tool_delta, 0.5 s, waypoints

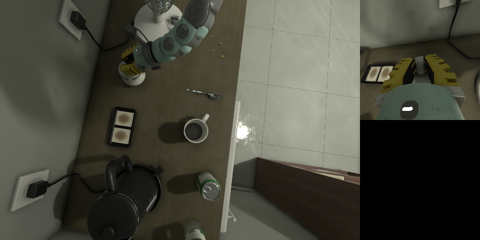R -177 483 239, -88 47 -5, 1 12 99, 16. Camera 589, 0 99 10, 100 0 0

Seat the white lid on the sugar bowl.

R494499503495491493487
